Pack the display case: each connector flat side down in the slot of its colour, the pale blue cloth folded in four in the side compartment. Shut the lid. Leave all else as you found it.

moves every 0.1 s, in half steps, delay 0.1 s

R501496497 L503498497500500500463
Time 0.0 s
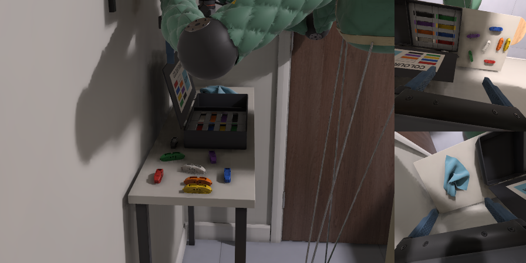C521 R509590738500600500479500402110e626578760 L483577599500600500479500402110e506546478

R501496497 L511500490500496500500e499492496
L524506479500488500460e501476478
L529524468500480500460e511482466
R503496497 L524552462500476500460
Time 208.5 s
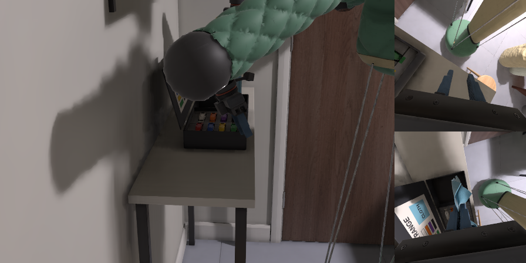C521 R536584683500600500599500488003e647547740 L533627570541591495524484404034e501548450

hold
R505512494e494502498
R507528488
R506540484
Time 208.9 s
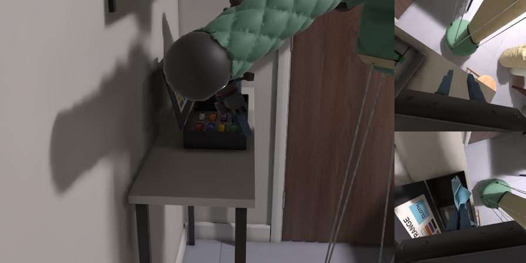C521 R536584682500600500599500488003e647547740 L533627570541591495524484404034e501548450

R500540487
R485534493
R467528499
R456524502
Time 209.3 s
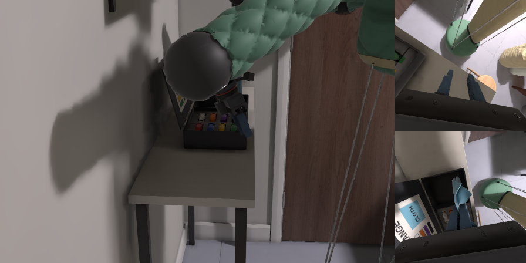C521 R535593680501600500599499488003e646551739 L533627570541591495524484404034e501548450

R455524504
R456526505
R459530505
R458540504
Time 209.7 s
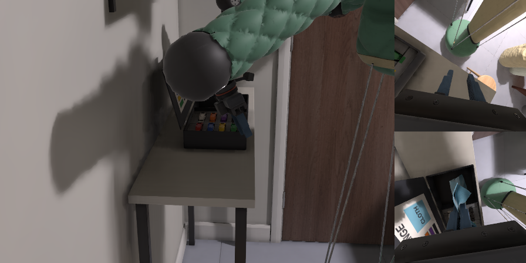C521 R525599681501600500599499488003e639553736 L533627570541591495524484404034e501548450

R455546504
R454550506
R456550505
R455552504
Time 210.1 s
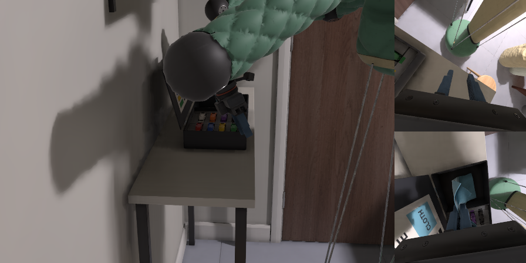C521 R517607682501600500599499488003e632556731 L533627570541591495524484404034e501548450

R456548505
R461542503
R472532502
R485518503
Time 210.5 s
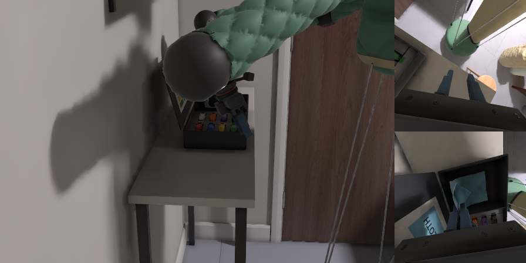C521 R506619683501600500599499488003e625560726 L533627570541591495524484404034e501548450

R496504502
hold
hold
hold
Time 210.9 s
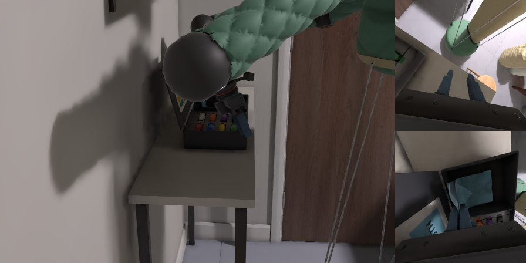C521 R504622683500600500599500488003e624561725 L533627570541591495524484404034e501548450

hold
hold
hold
R525506498
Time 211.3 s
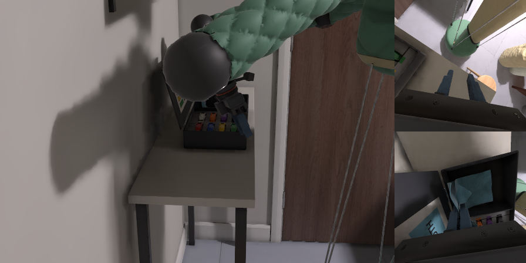C521 R504622683500600500599500488003e624561724 L533627570541591495524484404034e501548450

R552516497
R578534495
R593546492500502500500e563524519
R589554491
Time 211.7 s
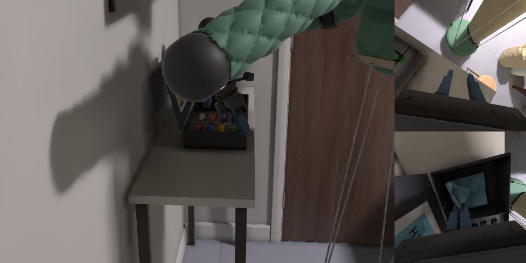C521 R512625682500600500599500488003e631563727 L533627570541591495524484404034e501548450

R579560490
R553556492
R532552496
R514544499
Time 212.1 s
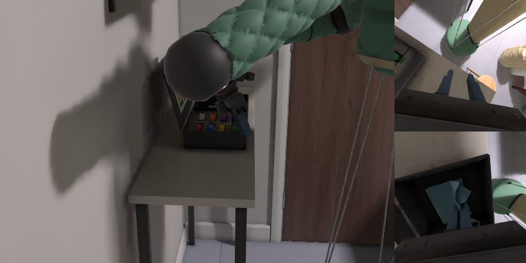C521 R528638680500600500599500488003e644569729 L533627570541591495524484404034e501548450

R508540499500500500531
R506524500
hold
hold
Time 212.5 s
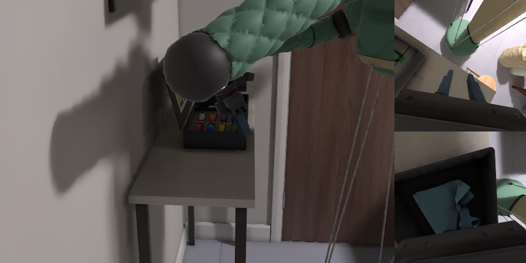C521 R530646680500600500599500487013e645572728 L533627570542591495524484404034e501548450

hold
hold
R503492500
R502470501
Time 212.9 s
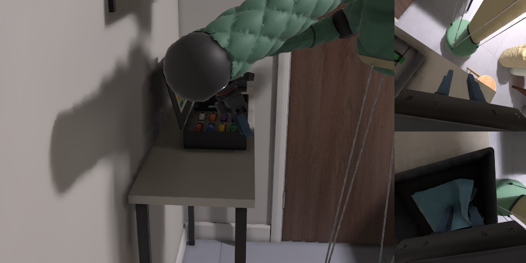C521 R530646680500600500599500487034e645572728 L533627570541591495524484404034e501548450

R502442501
R502412501
R503396500
R504408498
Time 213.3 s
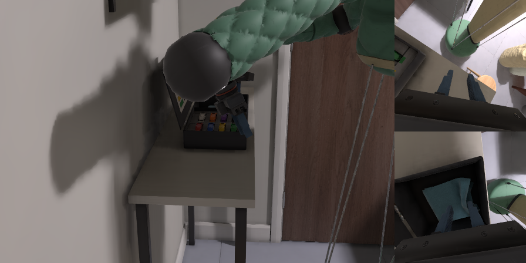C521 R530633680500600500599500487034e645568730 L533627570541591495524484404034e501548450

R503432500
R503462500
R502486501
hold
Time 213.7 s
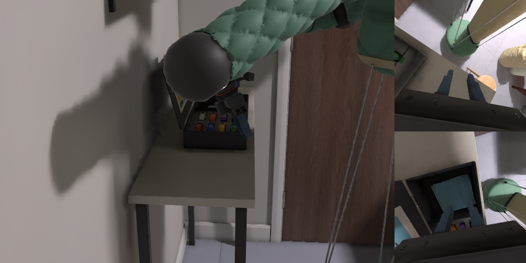C521 R530621680500600500599500487034e645563733 L533627570541591495524484404034e501548450

hold
hold
R488480493499500504500
R470462483501500508500
R451442472501500511500e449482489
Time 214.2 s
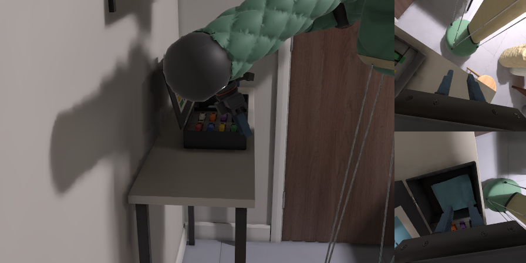C521 R530621680500600500599500487034e644563733 L533627570541591495524484404034e501548450

R440432466503500513510e439478485
R430422462503500515500e433476483
R430422462501500517500
R430420462500500516500
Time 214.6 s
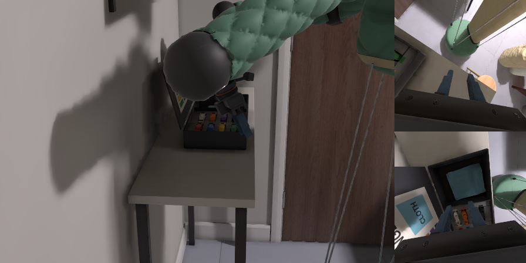C521 R518609674492600501599508488037e634558731 L533627570541591495524484404034e501548450

R430418462500500516500
R433420462501500517500
R433420462501500517500
R433422462503500515500
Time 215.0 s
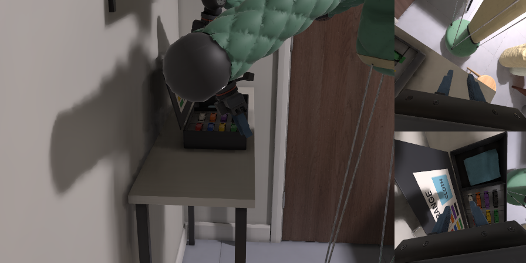C521 R501591666480598502597520488044e621553727 L533627570541591495524484404034e501548450

R428420461501498517500
R435432466501498517500
R442446472501500514500
R457478482501500508500
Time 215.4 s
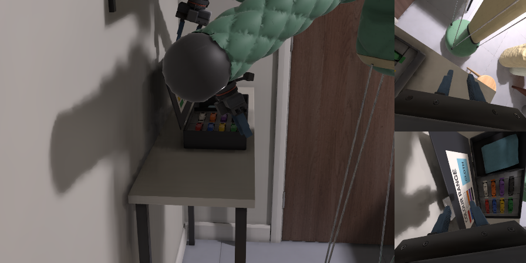C521 R488578659470595503595530489044e609548722 L533627570541591495524484404034e501548450

R472506490
R488516498
R497506500
hold
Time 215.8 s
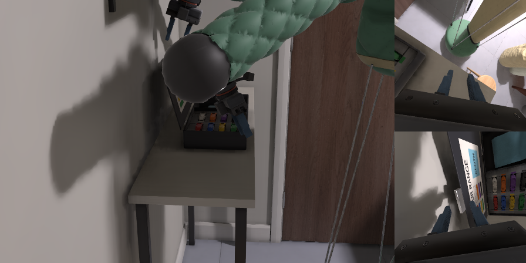C521 R479575656466594504593534489044e604547719 L533627570541591495524484404034e501548451

hold
hold
hold
R496514499
R490530499502500501483
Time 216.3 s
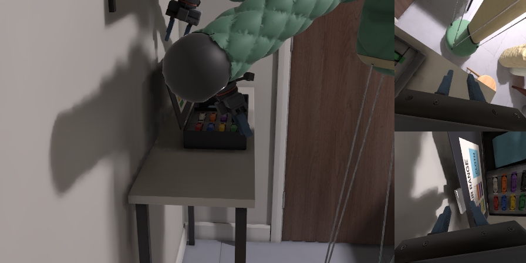C521 R479576656466594504593535489044e604547718 L533627570541591495524484404034e501548450

R488540498
R493532499
R514514499500500503500
R538496498500500506500
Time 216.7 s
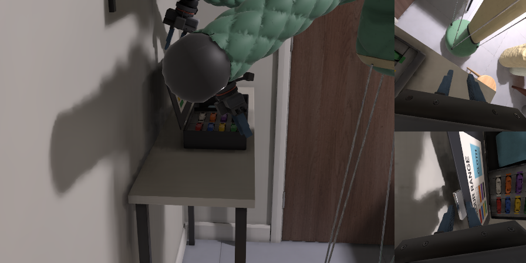C521 R476583656465594504593535489027e603550716 L533627570541591495524484404034e501548450

R558488496501500508500
R565488494499500510500
R572494492501500511500
R577498492501500511500
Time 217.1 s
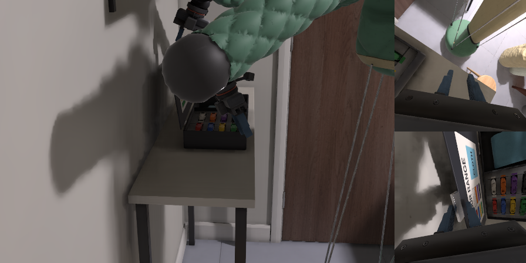C521 R485582655460592505591540489027e611553721 L533627570541591495524484404034e501548450

R580506491501500511500e556518526
R583512491501500511500
R583520491501500511500
R586526491501500511500
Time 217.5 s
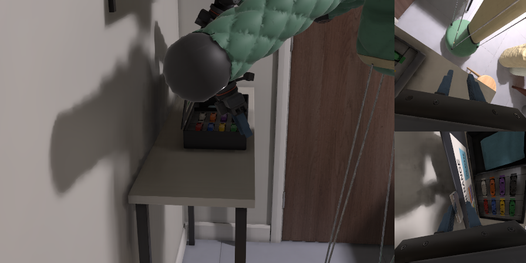C521 R501584653452588506587548490027e625557727 L533627570541591495524484404034e501548450

R587536492501500511500
R587544492501500514500
R579554493501500514500
R575560492501500514500
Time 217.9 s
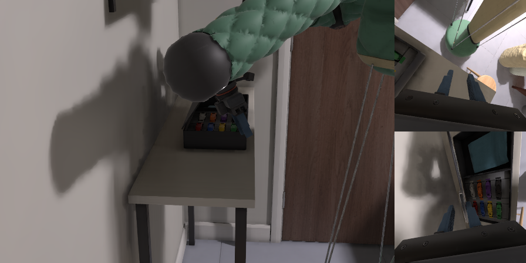C521 R518591651445583507582556490027e641564731 L533627570541591495524484404034e501548450

R569568492501500514500
R563572493503500513500
R554574495501500511500
R545574496501500511500
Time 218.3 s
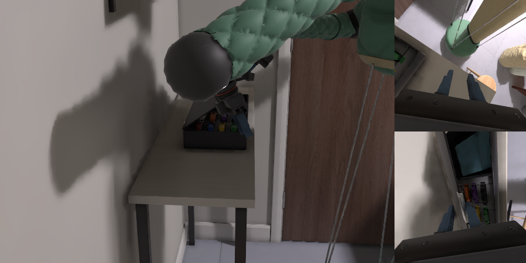C521 R533605649437577508577564491027e659574730 L533627570541591495524484404034e501548450

R537574497501500511500
R531574497501500511500
R523570498501500511500
R518566500501500511500e537526484
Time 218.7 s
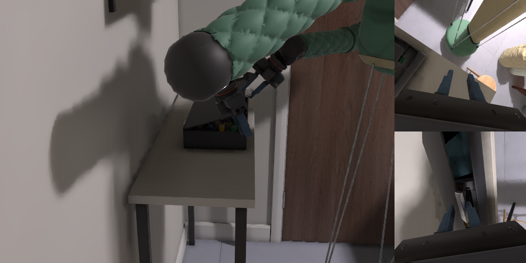C521 R540621648431572508571569492027e672582727 L533627570541591495524484404034e501548450

R513560500501500508500
R508550499501500508500
R504530498
hold
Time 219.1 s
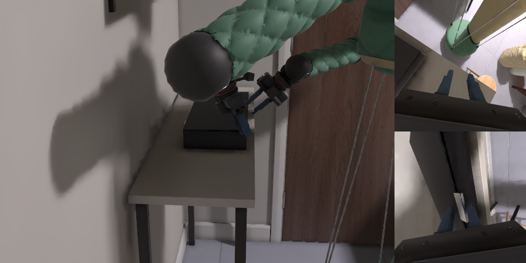C521 R542633648427568509567573492027e680587723 L533627570541591495524484404034e501548450

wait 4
R502498501
hold
hold
hold
R517484499
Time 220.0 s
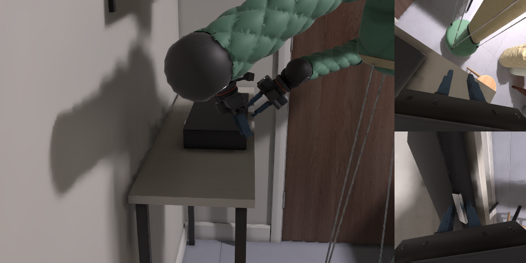C521 R542635648426567509566575492027e680588722 L533627570541591495524484404034e501548450

R532470496
R545460496
R548454496500500500512
R548448496
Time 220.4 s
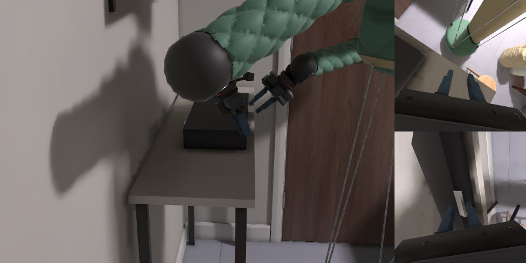C521 R546632647426567509566575492027e684586724 L533627570541591495524484404034e501548450

R544440495500500500533
R541430495
R538422495e506468524
R531434497
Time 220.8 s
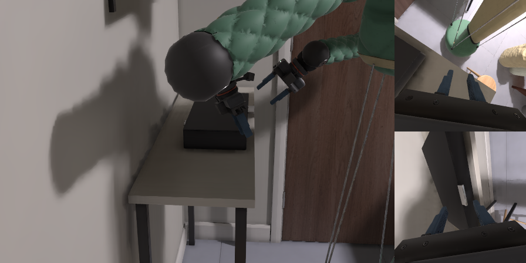C521 R556619646426567509566574492060e689582727 L533627570541591495524484404034e501548450

R523452498
R514474499
hold
hold
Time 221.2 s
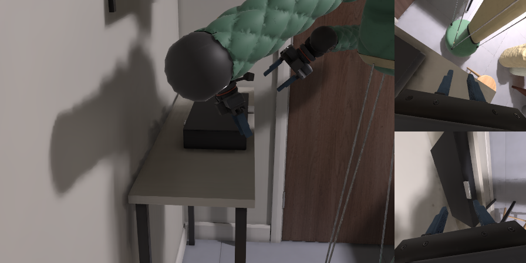C521 R560609646426567509566574492060e690578729 L533627570541591495524484404034e501548450

hold
hold
hold
hold
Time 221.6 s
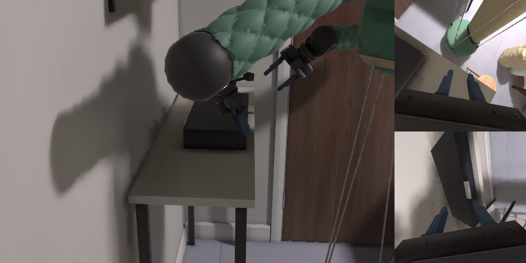C521 R561609646426567509566574492060e690578729 L533627570541591495524484404034e501548450

R503498500
hold
hold
hold
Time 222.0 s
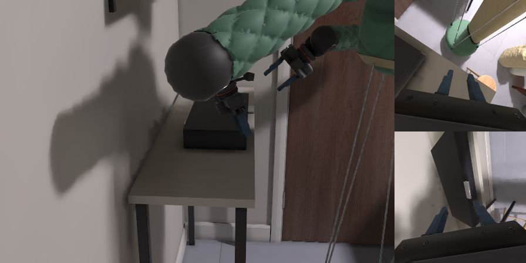C521 R561609646426567509566574492060e690578729 L533627570541591495524484404034e501548450

done
